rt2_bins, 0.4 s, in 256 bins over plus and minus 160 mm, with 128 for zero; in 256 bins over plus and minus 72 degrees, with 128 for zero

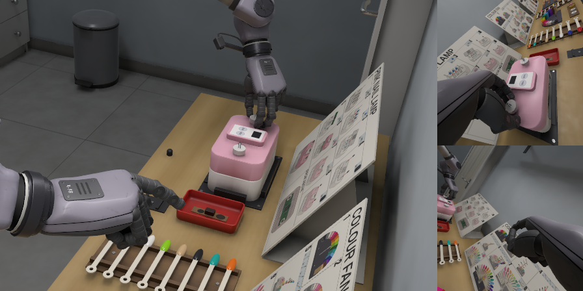R 329 -200 293, 35 33 -88, 64 60 48, 0, tips 32 78 95, 26 110 122, 5 41 64, -11 37 59, -27 36 54. L 324 463 115, -1 1 -100, -67 74 1, 34, tips 15 -22 124, 23 -71 125, 5 -71 125, -11 -40 66, -27 -38 59. Base. Camera 539 -686 759, -21 82 -53, 95 30 10

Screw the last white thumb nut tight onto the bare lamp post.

0 128 128 128 128 128 128 255 128 128 128 128 128 128 128 128 128 128 128 128 128 128 128 128 128 128 128 129 193 164 128 128 128 128 128 128 128 128 128 128 128 128 128 128 128 128 128 128
